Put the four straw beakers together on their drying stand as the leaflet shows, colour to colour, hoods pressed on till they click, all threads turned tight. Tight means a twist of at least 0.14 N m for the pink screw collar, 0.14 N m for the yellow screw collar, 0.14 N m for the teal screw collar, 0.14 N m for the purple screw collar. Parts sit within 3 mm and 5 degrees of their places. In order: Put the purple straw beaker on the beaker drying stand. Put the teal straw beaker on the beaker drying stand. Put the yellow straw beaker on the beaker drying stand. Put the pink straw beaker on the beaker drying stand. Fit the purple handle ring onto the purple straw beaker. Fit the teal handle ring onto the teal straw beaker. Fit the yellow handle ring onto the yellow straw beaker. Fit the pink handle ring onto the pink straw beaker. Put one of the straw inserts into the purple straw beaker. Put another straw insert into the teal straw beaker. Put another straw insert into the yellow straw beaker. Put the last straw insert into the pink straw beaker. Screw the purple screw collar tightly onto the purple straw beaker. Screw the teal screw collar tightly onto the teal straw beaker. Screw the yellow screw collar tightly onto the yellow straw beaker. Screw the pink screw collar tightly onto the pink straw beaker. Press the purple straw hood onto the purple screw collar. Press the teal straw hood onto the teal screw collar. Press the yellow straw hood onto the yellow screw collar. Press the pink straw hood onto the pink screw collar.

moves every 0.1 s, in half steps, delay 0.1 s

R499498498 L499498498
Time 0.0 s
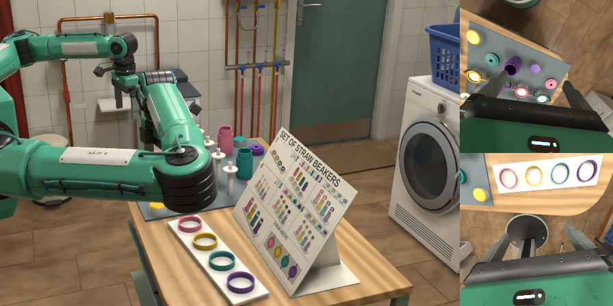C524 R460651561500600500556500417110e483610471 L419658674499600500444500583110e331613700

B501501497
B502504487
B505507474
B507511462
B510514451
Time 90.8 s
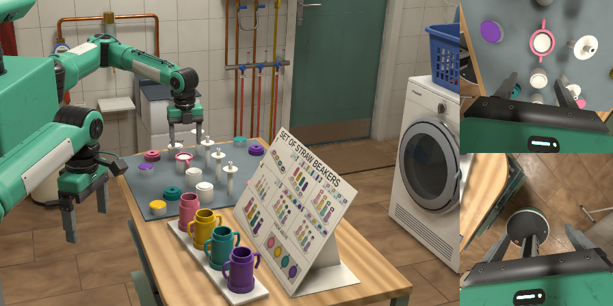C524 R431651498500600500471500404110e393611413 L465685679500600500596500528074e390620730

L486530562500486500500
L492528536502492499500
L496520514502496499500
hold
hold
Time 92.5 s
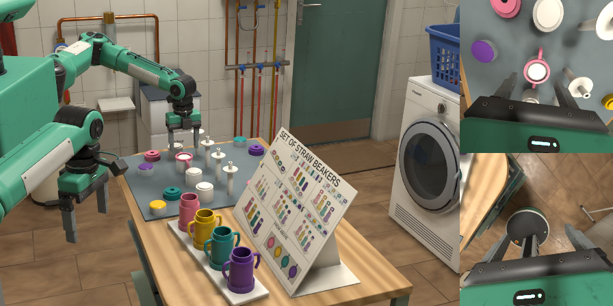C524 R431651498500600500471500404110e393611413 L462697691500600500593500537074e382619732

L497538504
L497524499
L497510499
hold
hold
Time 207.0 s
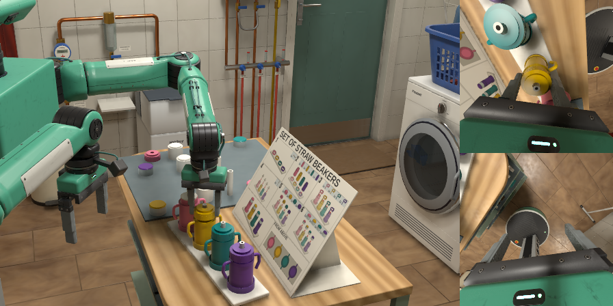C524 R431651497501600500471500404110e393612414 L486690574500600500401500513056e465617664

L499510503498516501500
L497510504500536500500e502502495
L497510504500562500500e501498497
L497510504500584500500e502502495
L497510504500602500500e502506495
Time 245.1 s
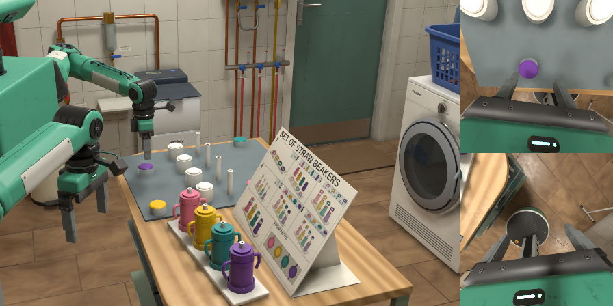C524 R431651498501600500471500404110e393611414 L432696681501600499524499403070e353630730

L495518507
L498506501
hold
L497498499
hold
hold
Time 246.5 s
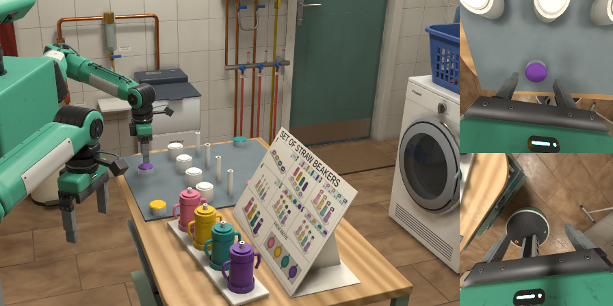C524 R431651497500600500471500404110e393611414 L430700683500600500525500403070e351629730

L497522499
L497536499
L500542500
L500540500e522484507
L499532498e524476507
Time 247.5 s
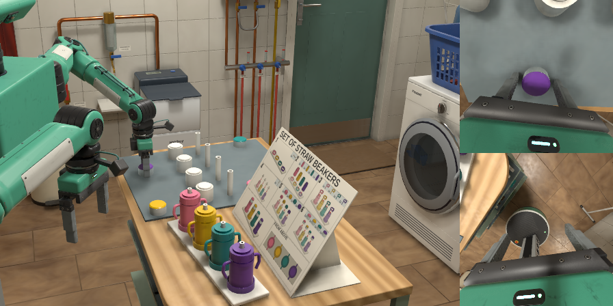C524 R431651498500600500471500404110e393611414 L430713683500600500525500403070e358624731

hold
L499498498500498500460
L497498499500498500460
L497498499500500500460
L497498499500500500490
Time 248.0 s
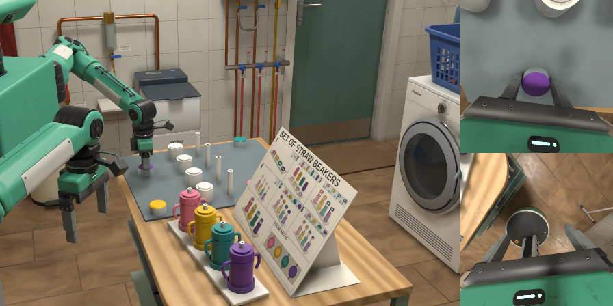C524 R431651497500600500471500404110e393611414 L430713683500600500525500403050e358624731

L500494500500500500490
L498478501500500500490
L499458498
L500432491
L508414480e495510498
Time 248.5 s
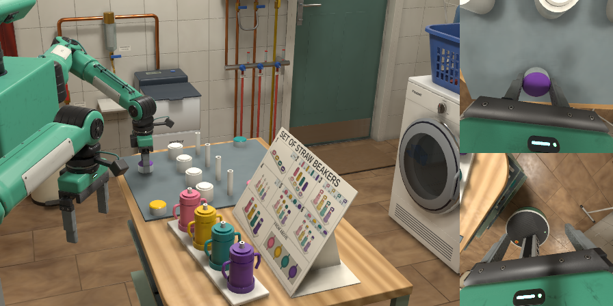C524 R431651498500600500471500404110e393611414 L430708683500600500525500403050e355624731

L520412457e530510505
L533422435500498500500
L542434417
L545448410498496501500
L547456405
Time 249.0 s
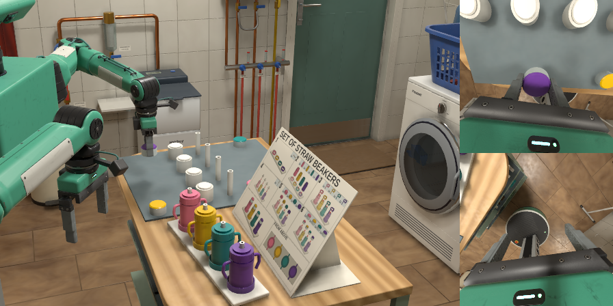C524 R431651498500600500471500404110e393611414 L438688669501600500526500404050e374622732

L548464402500496500500
L548468399500496500500
L550472398499496498500e645460457
L551476400497496499500e634460449
L549478401497494499500e629464436
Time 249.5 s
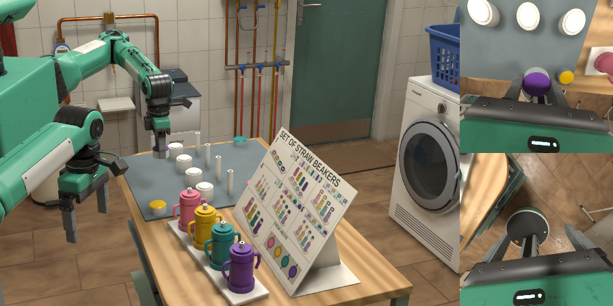C524 R431651497500600500471500404110e393611414 L451680643500600500530500405050e411613723

L549482401500494500500e624468427
L551484400499494498500e615470418
L551484400499494498500
L551484400499494498500
L550488398498494501500
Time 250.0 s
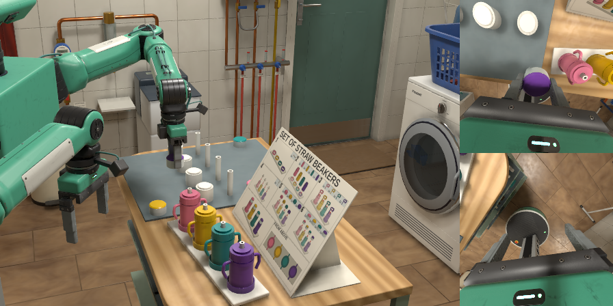C524 R431651497500600500471500404110e393611414 L465675617500600500535500406050e440605703

L550488398498494501500
L550490398499494498500e571484403
L551490400499494498500
L551488400499494498500
L551488400499494498500
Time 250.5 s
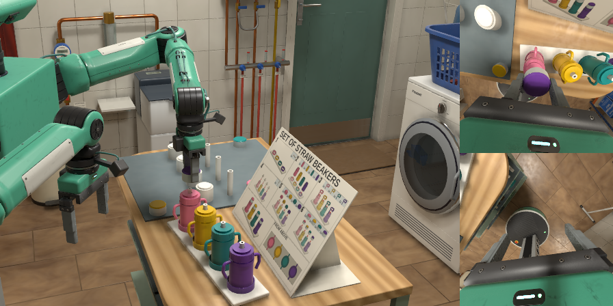C524 R431651497500600500471500404110e393612414 L477673593500600500540500408050e455603682

L552490402499494498500e543494398
L552490402
L552488402499496498500
L552490402499494498500
L552490402e520504392
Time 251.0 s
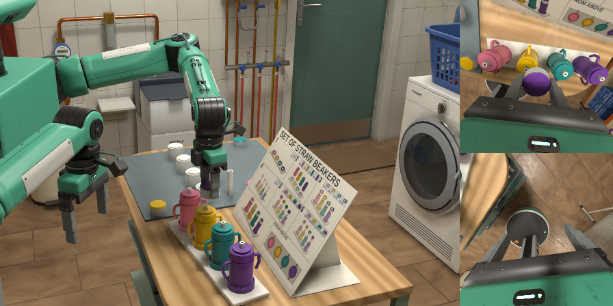C524 R431651497500600500471500404110e393611413 L491671567500600500544500410050e466602655

L552490402499496498500
L554492401499496498500
L550498407
L544506417499498498500
L536514436e493520411
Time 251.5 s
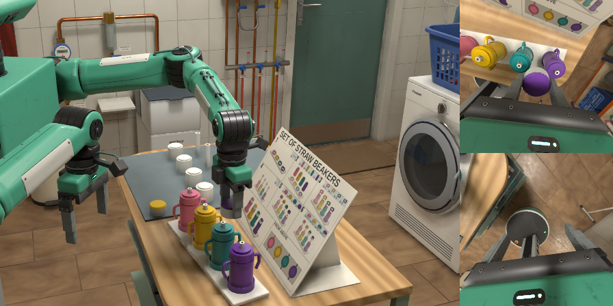C524 R431651497500600500471500404110e393611414 L506670538500600501548501412050e469606621

L523522463499498498500e494520442
L512522484e496518468
L504514498e498510488
Le499504494
hold
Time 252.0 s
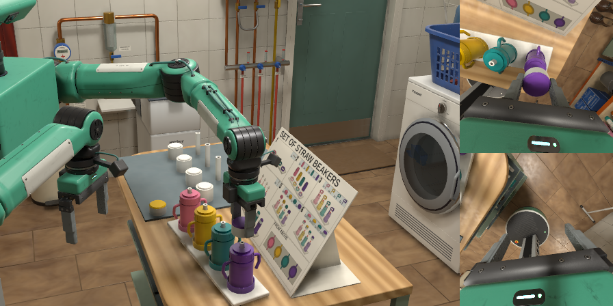C524 R431651497500600500471500404110e393611414 L511674530500600500549500413050e468609613

hold
hold
hold
L499498507
hold
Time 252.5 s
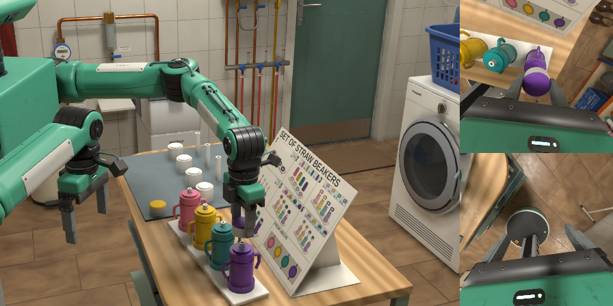C524 R431651497500600500471500404110e393611414 L511674530500600500549500413050e468609613

hold
hold
L496508502
L497522504
L496536505
L497540504
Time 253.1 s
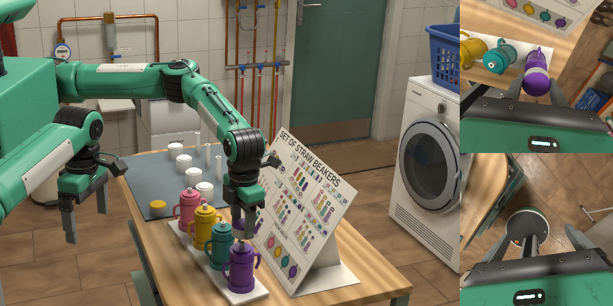C524 R431651497501600500471500404110e393611414 L510676531500600500549500413050e468610614

L496534502
L496524502
L496518502
L499514503
L499514503
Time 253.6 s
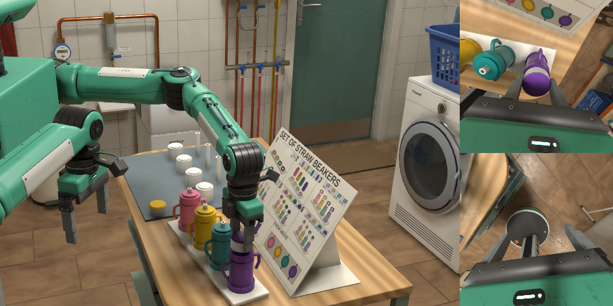C524 R431651497500600500471500404110e393611414 L510685531500600500549500413050e469615614

L497514504
L496516502
L496520502
L496522502
L497518504
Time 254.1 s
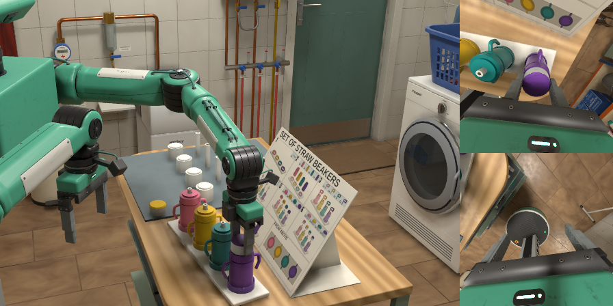C524 R431651497501600500471500404110e393611414 L510687531501600500549499413050e469616613

L497510504e500502496
L497500504e499496498
L496498502
hold
hold
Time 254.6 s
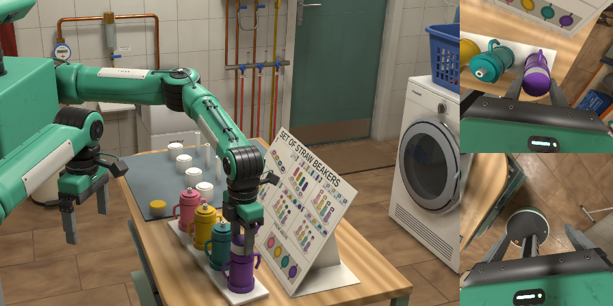C524 R431651497500600500471500404110e393611414 L510687531500600500549500413050e469615613

hold
hold
hold
L497498504500500500520
hold
hold
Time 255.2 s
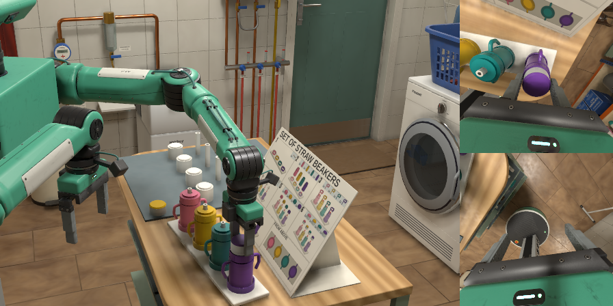C524 R431651497500600500471500404110e393611414 L510687531501600500549500413064e469615613

hold
L498490501
L498474501
L497458506
L497446515
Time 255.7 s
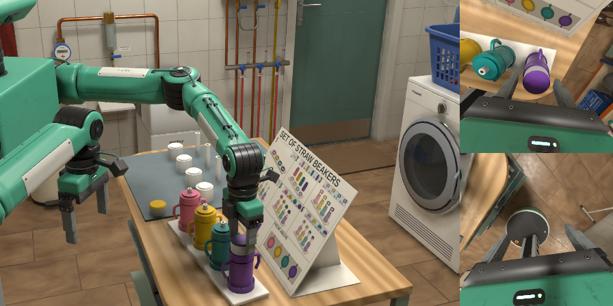C524 R431651497500600500471500404110e393611414 L510682531501600500549500413070e469613614

L494448540e503470539
L489458569500498500500e504466571
L486472596498496501500
L485488608498496501500
L486498614500496500500e496492607
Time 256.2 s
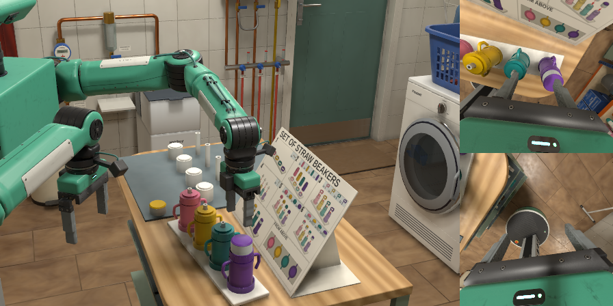C524 R431651497500600500471500404110e393611414 L508674546501600500550499413070e470607628

L486504614e490492600
L486508614501496502500
L488510613501494502500
L489512612
L489510612500496500500e470500593
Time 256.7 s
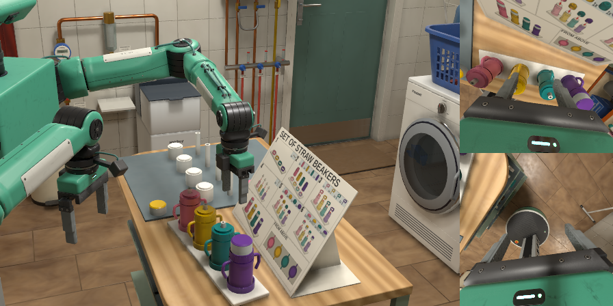C524 R431651497500600500471500404110e392611413 L505676578501600500553500415070e465606661

L489512612500494500500
L490510614500494500500
L491512611501494502500
L494510612501494502500e456504578
L494510612500494500500
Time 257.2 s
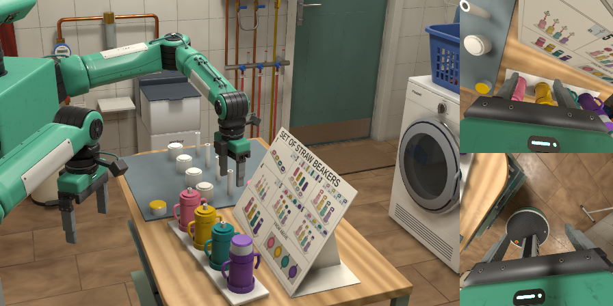C524 R431651497500600500471500404110e392611413 L504679604501600500557500418070e457607681

L494510612500494500500
L495510614500494500500
L497512613500494500500e447510562
L498512612500492500500e450508554
L498510612502492499500e449508550
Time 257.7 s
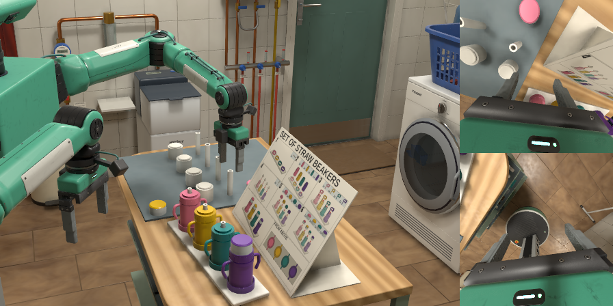C524 R431651497500600500471500404110e392611413 L503682636501600499562499422070e440610703

L498510612502492499500e447512549
L499510609500494500500e448510543
L500510611500494500500
L502510610500494500500
L503510612502492499500
